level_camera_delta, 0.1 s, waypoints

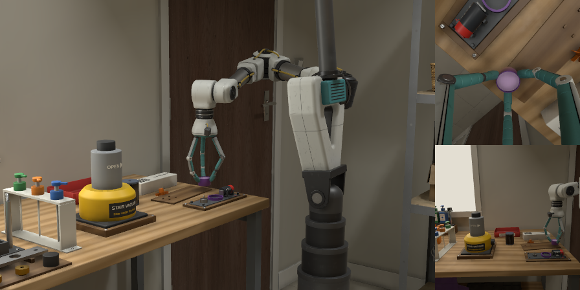R -42 459 2103, 0 100 0, -93 0 37, 36, tips 0 -23 198, 21 13 199, -21 13 199. Camera 507, 0 16 99, 100 0 0

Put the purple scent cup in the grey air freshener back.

R520470430499500500485t500522493i469481487m530483488
